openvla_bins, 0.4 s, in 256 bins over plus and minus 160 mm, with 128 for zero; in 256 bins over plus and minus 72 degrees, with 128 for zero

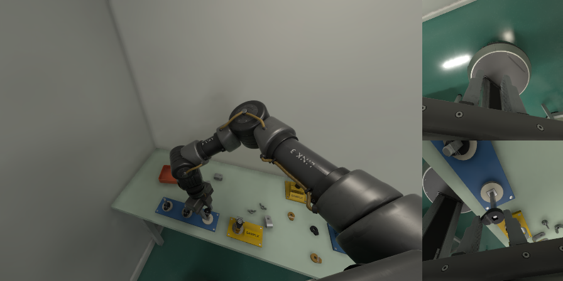R -18 291 649, 26 81 52, 53 -57 63, 36. L -283 541 488, 0 74 67, 74 -45 50, 30. Base. Camera 747, 0 -74 -67

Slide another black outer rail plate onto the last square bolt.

128 145 143 128 128 128 60 128 128 128 128 128 128 69 128 128 128
